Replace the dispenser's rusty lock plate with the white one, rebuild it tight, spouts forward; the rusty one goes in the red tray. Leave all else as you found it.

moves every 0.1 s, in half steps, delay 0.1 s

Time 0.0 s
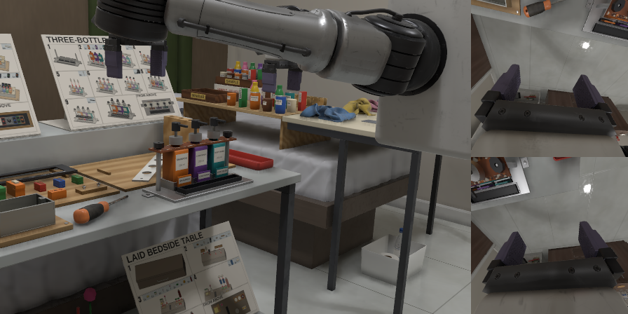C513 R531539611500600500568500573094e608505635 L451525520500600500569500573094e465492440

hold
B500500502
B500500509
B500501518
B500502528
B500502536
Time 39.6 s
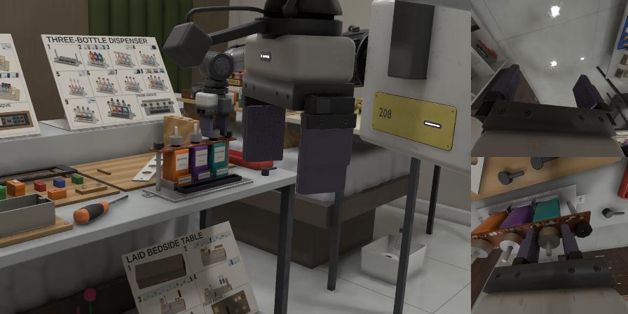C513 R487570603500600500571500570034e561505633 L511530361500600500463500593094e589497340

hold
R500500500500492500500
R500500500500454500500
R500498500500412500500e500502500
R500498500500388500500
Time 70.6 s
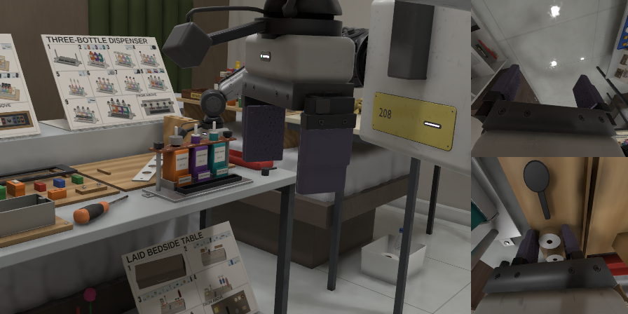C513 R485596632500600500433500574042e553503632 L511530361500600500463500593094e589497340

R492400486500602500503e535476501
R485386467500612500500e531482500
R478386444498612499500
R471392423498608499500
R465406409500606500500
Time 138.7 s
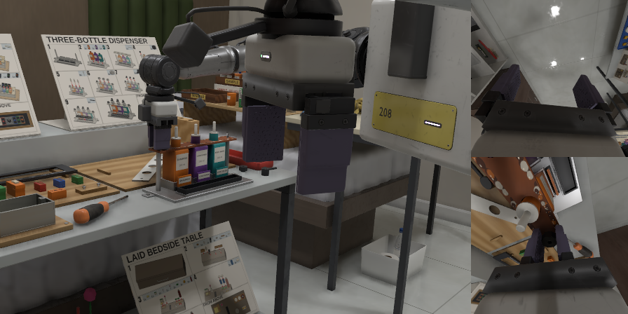C513 R455572569500600500553500415028e518517621 L511530361500600500463500593094e589497340

hold
R501500498500500500500
R501500498500508500500
R500500500500546500500e499494502
R500500500500590500500
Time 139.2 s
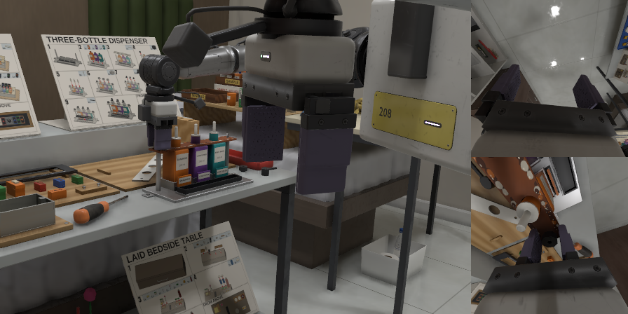C513 R456572569501600500541500409032e518516621 L511530361500600500463500593094e589496340

R500498500500612500500
R500500500500618500500
R500500500500618500500
R500500500500618500500
R500500500500618500500
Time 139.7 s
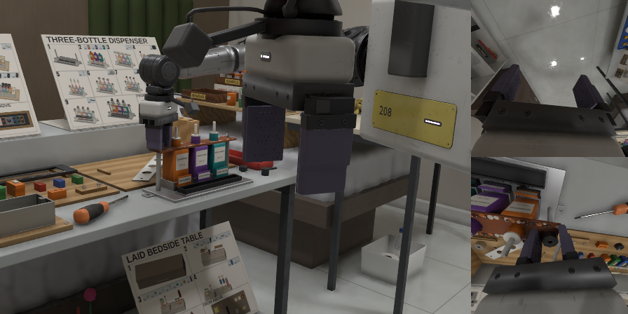C513 R455572569500600500443500418032e518516621 L511530361500600500463500593094e589496340

R500500500500618500500
R500500500500616500500
R500500500501616498500
R500500500501618498500
R500500500500618500500
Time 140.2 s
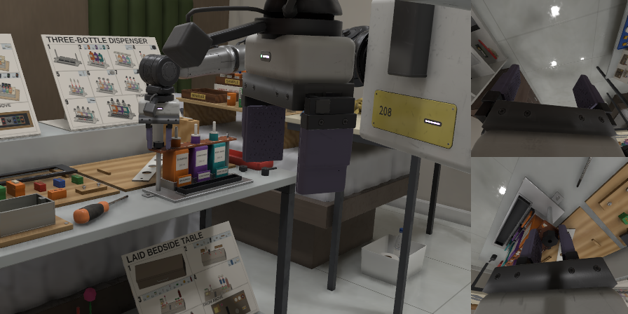C513 R455572569501600500400501510032e518516621 L511530361500600500463500593094e589496340

R500500500500618500500
R500500500500618500500
R500500500500618500500
R500500500500616500500
R500500500500618500500
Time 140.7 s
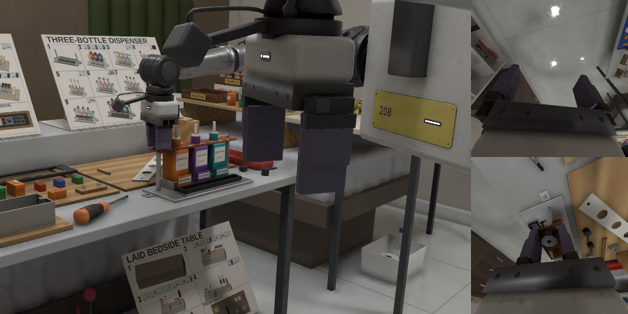C513 R455572569500600500460500591032e518516621 L511530361500600500463500593094e589496340

R500500500500618500500
R500500500500618500500
R500500500500618500500
R500500500500618500500e498494499 Le502500501
R500500500500616500500
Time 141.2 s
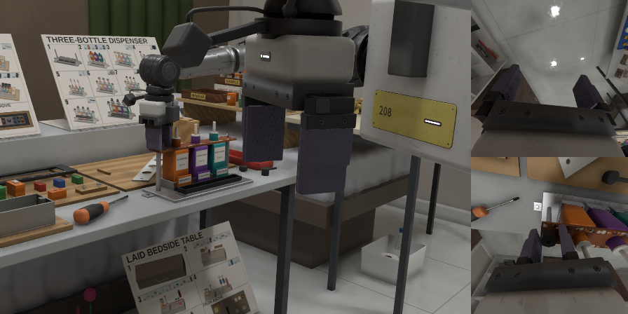C513 R456572569500600500560500580032e518516621 L511530361500600500463500593094e589496340

R498498499500616500500
R500502500500618500500
R500500500500618500500
R500500500500610500468
R500500500500570500500
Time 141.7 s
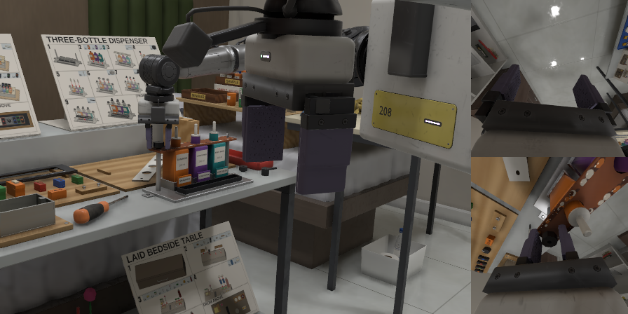C513 R455572569500600500599500489032e518516621 L511530361500600500463500593094e589496340

R500500500500528500500
hold
hold
hold
hold
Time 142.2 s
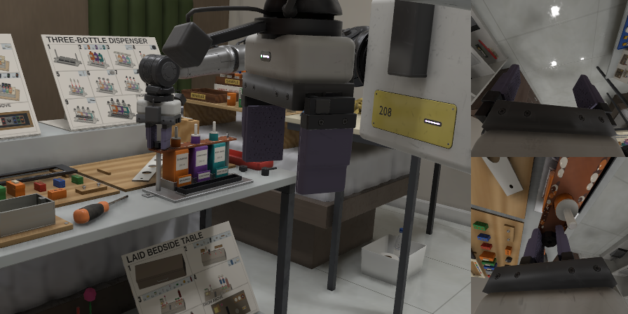C513 R455572569500600500597500477023e518516621 L511530361500600500463500593094e589496340

hold
R500500500500452500500
R500500500500406500500
R500500500500384500500
R500500500500384500500
R502500501500382500500
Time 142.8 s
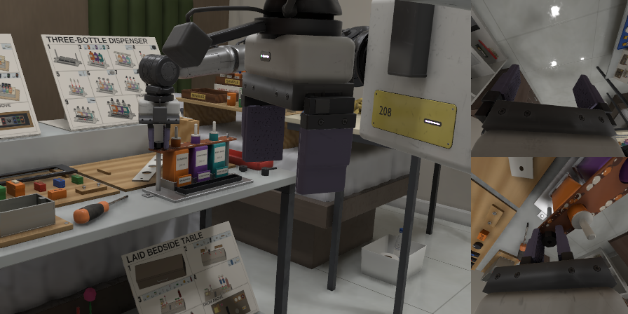C513 R455572569500600500596500530023e518516621 L511530361500600500463500593094e589496340

R502500501500382500500
R502500501500382500500
R502500501500382500500
R502500501500382500500
R502500501500382500500
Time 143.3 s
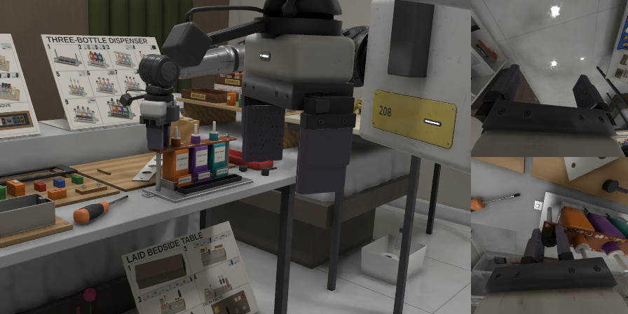C513 R455572569500600500511500599023e518516621 L511530361500600500463500593094e589496340

R502500501500384500500
R502500501500382500500
R502500501501382498500
R502500501500382500500
R501500503500382500500
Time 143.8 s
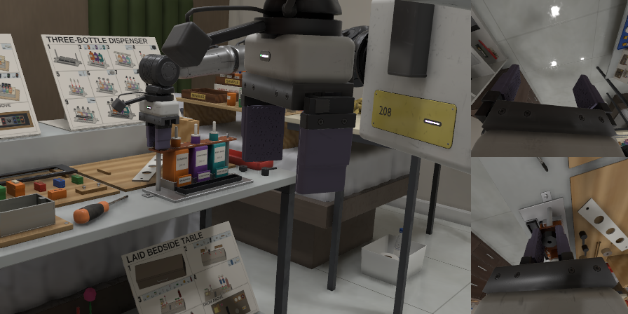C513 R455571569500600500419500558023e518516621 L511530361500600500463500593094e589496340

R501500503500382500500
R501500503500382500500
R501500503500382500500
R501500503500382500500
R501500503500382500500
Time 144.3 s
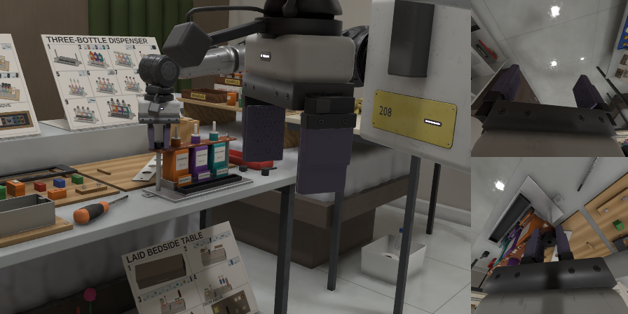C513 R455571569500600500409500458023e518517621 L511530361500600500463500593094e589496340

R501500503500382500500
R501500503500382500500
R499500502500384500500
R499500502500382500500
R499500502499382502500
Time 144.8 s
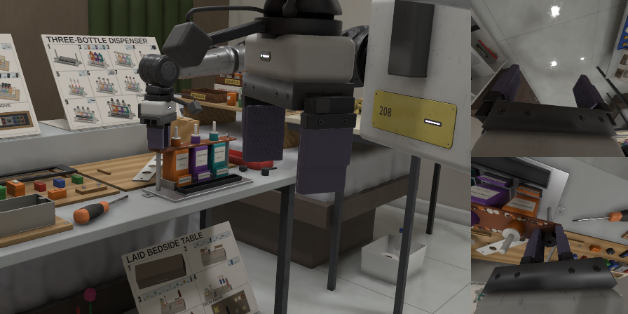C513 R455571569501600500492500400023e518517621 L511530361500600500463500593094e589496340

R499500502500390500510
R499500502500430500509
hold
R500500500500496500500
hold
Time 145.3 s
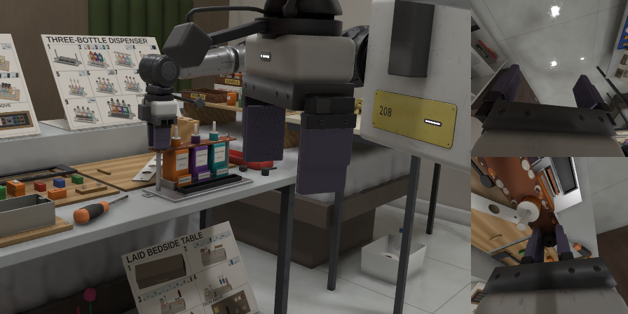C513 R455571569500600500552500415025e518517621 L511530361500600500463500593094e589496340

R500500500
R500500500500508500500
R500500500500546500500
R500500500500590500500
R500500500500612500500e501492503
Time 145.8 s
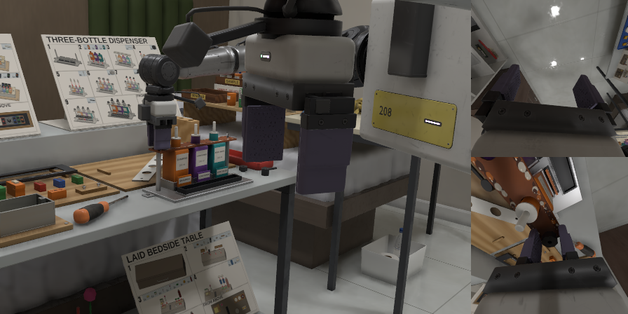C513 R455571569500600500533500406032e518517621 L511530361500600500463500593094e589496340

R500500500500616500500
R500498500500618500500
R500502500500618500500
R500500500500618500500
R500500500500618500500
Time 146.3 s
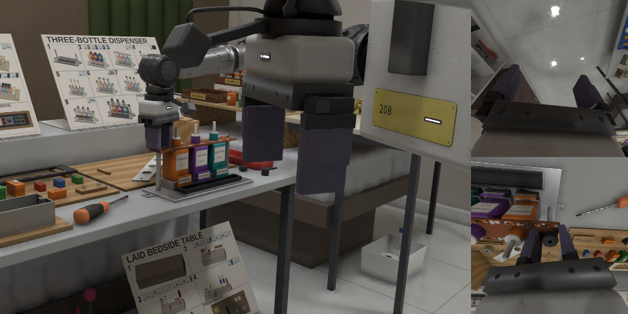C513 R455571569500600500434500425032e518516621 L511530361500600500463500593094e589496340

R500500500500618500500
R500500500500616500500
R500500500501616498500
R500500500501618498500
R500500500500618500500
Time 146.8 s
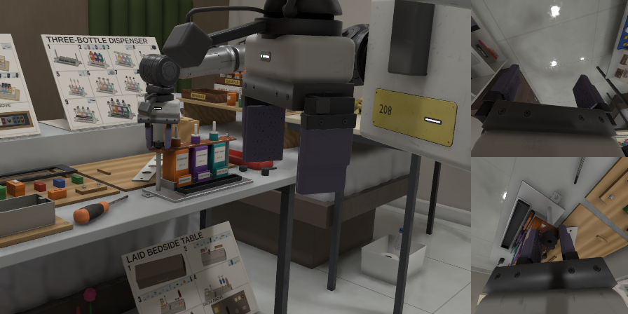C513 R455571569500600500400500509032e518516621 L511530361500600500463500593094e589496340

R500500500500618500500
R500500500500616500500
R500500500500618500500
R500500500500618500500
R500500500500618500500
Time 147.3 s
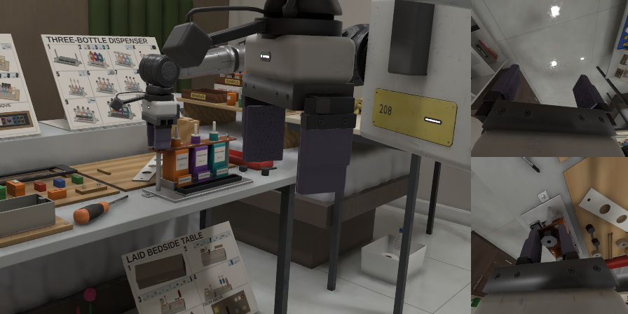C513 R455571569500600500469500595032e518516621 L511530361500600500463500593094e589496340

R500500500500618500500
R500500500500616500500
R500500500500616500500
R500500500500618500500
R500500500500618500500
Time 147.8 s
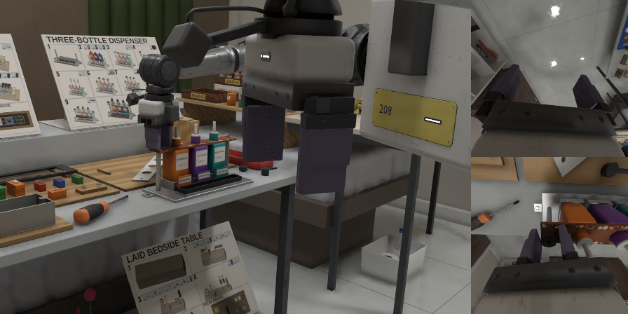C513 R455571569500600500568500574032e518517621 L511530361500600500463500593094e589496340

R500500500500618500500
R500500500500618500500
R500500500500610500468
R500500500500570500500
R500500500500528500500
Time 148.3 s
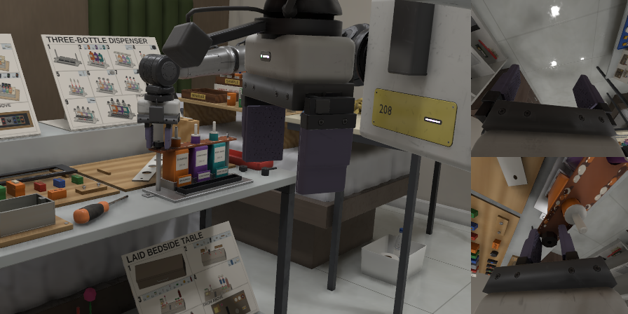C513 R455571569500600500598500482032e518517621 L511530361500600500463500593094e589496340

hold
hold
hold
hold
hold
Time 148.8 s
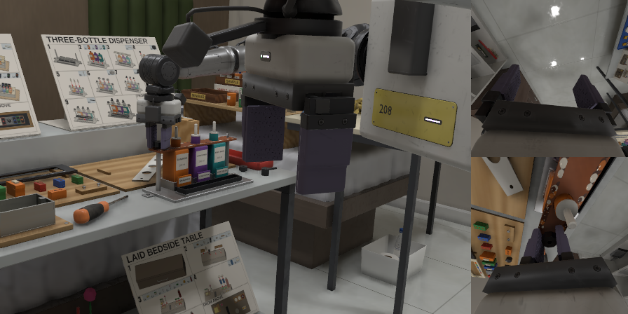C513 R455571569500600500597500477023e518517621 L511530361500600500463500593094e589496340

R500500500500452500500
R500500500500406500500
R500500500498384499500
R500500500498384499500
R501500498500382500500
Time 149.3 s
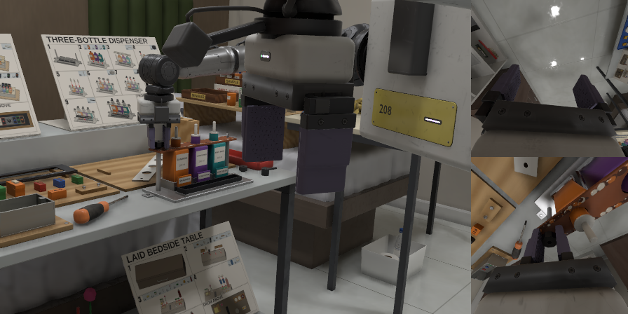C513 R455571569500600500587500549023e518517621 L511530361500600500463500593094e589496340

R503500499500382500500
R503500499498382499500
R502500501500384500500
R502500501500382500500
R502500501500382500500
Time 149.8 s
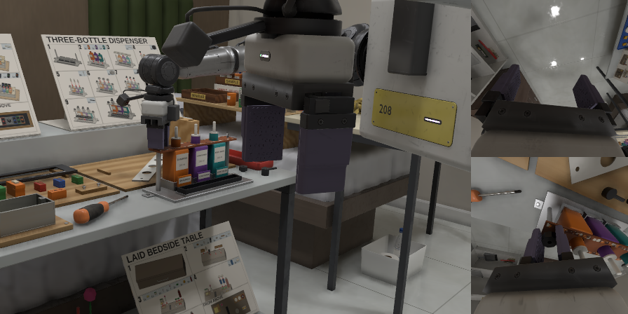C513 R455571569500600500511500599023e518517621 L511530361500600500463500593094e589496340

R502500501500382500500
R502500501500382500500
R503500502500384500500
R503500502500384500500
R502500504500382500500
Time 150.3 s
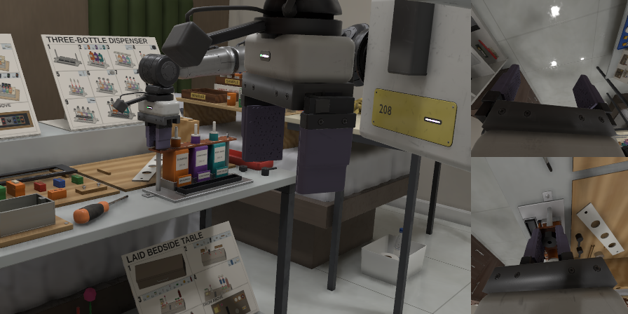C513 R455571569500600500413500550023e518517621 L511530361500600500463500593094e589496340

R501500503500382500500
R501500503500382500500
R501500503500382500500
R501500503500382500500
R501500503500382500500
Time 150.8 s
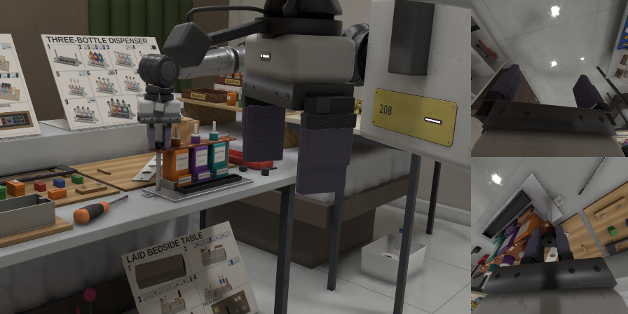C513 R455571569501600500409500458023e518517621 L511530361500600500463500593094e589496340

R501500503500382500500
R501500503500382500500
R499500502500382500500
R499500502500382500500
R499500502500384500500
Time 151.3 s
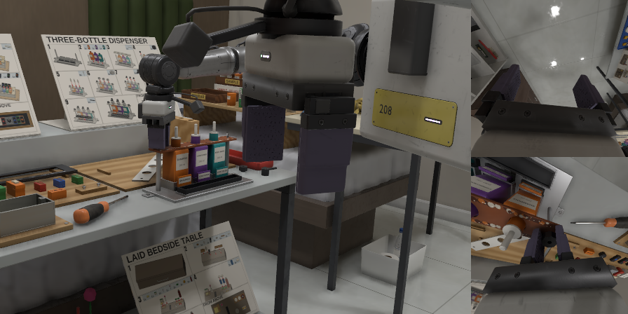C513 R456571569500600500503500400023e518518621 L511530361500600500463500593094e589496340

R499500502500392500510
R499500502498430499509
R499500502498472499500
hold
R500500500500500500500
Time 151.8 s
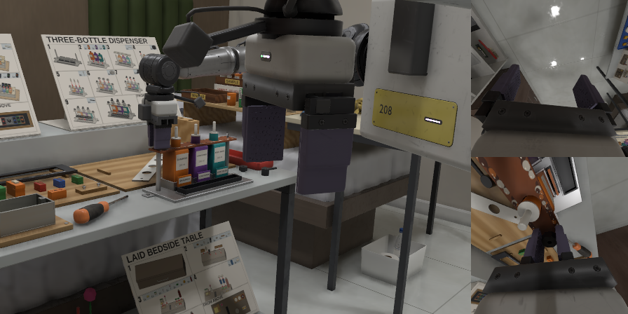C513 R455571569500600500553500415032e518517621 L511530361500600500463500593094e589496340

hold
R501500498500508500500
R500500500500548500500
R500500500500590500500
R500500500500614500500
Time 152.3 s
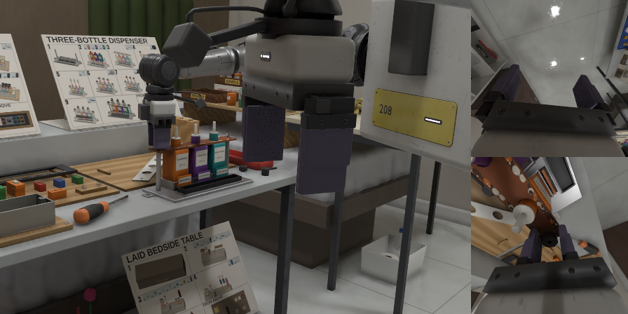C513 R456571569500600500523500403032e518517621 L511530361500600500463500593094e589496340

R500500500500620500500
R500500500500620500500
R500500500500618500500e497494501
R500500500500618500500
R498498499500620500500
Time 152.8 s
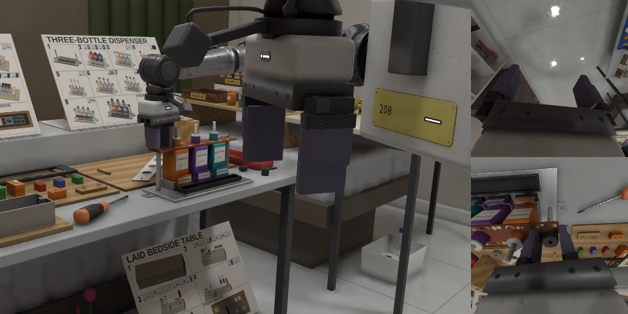C513 R455571569500600500426500433032e518517621 L511530361500600500463500593094e589496340

R500500500500620500500
R500500500500620500500
R500500500500618500500
R500500500500618500500
R500500500501618498500
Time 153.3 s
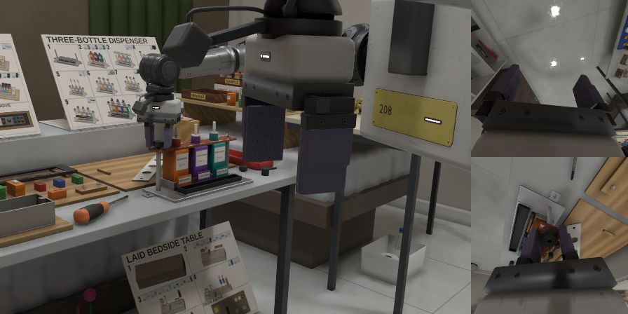C513 R455571569500600500406500533032e519517621 L511530361500600500463500593094e589496340

R500500500501620498500
R500500500500620500500
R500500500500618500500
R500500500500618500500
R500500500500620500500
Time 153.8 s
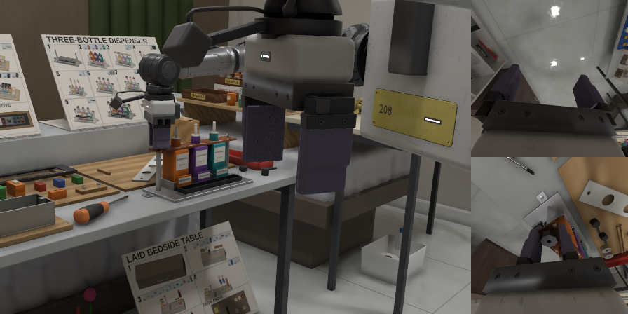C513 R455571569500600500484500599032e518517621 L511530361500600500463500593094e589496340

R500500500500620500500
R500500500500618500500
R500500500500618500500
R500500500500612500468
R500500500500572500500
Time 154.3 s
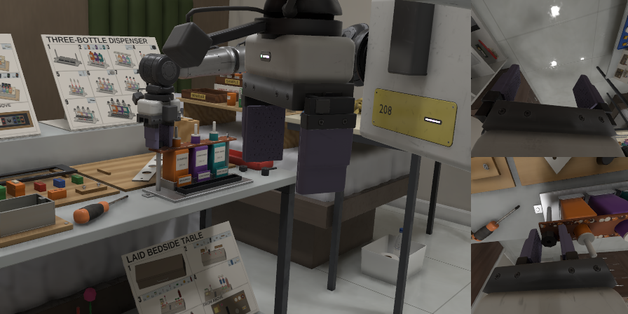C513 R455571569500600500578500563032e518517621 L511530361500600500463500593094e589496340

hold
hold
hold
hold
R502500501500492500500
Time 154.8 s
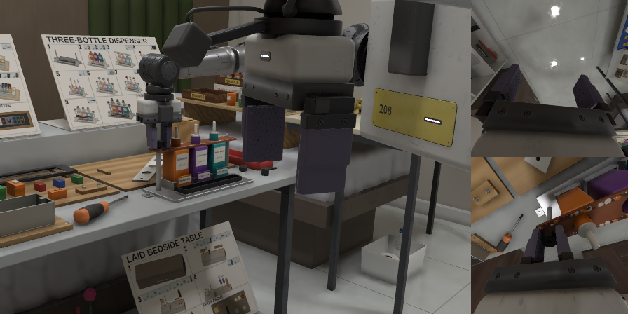C513 R455571569500600500585500553023e518517621 L511530361500600500463500593094e589496340

R502500501500454500500
R502498501500412500500
R502498501500390500500
R502496501500386500500
R502496501500384500500
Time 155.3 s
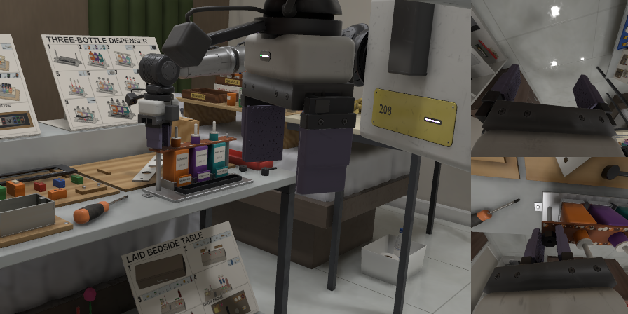C513 R455571569500600500529500596023e518517621 L511530361500600500463500593094e589496340

R502496501500384500500
R502496501500384500500
R502494501500384500500
R502494501500384500500
R502494501500384500500
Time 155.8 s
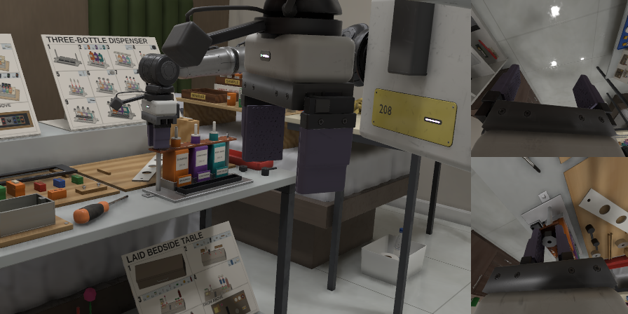C513 R455571569500600500432500573023e518518621 L511530361500600500463500593094e589496340

R501494503500384500500e499492502
R501494503500384500500
R501494503500384500500
R501494503500384500500
R501494503499384502500
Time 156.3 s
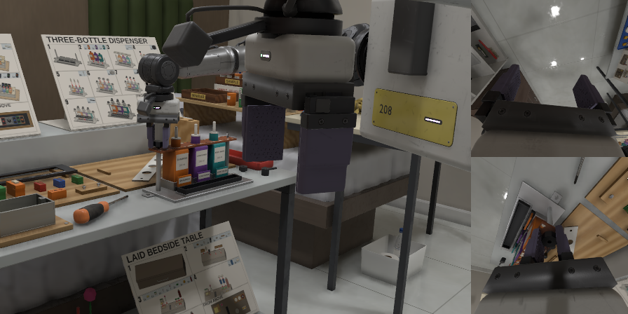C513 R455571569501600500402501479023e518517621 L511530361500600500463500593094e589496340

R501494503499384502500
R501494503500384500500
R501496503500384500500
R500500500500386500500
R500500500500392500500
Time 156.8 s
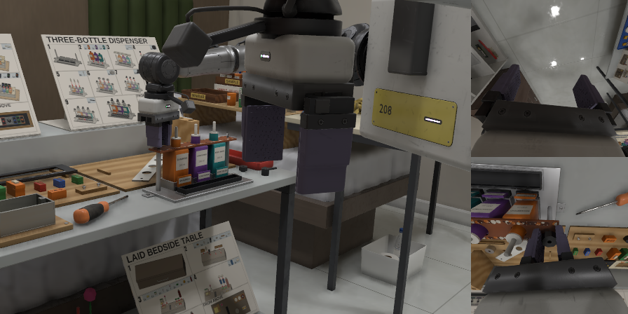C513 R455570569500600500459500409023e518517621 L511530361500600500463500593094e589496340

R500500500500432500500
R500500500500474500500
hold
hold
R500488500
R500472500500504500500
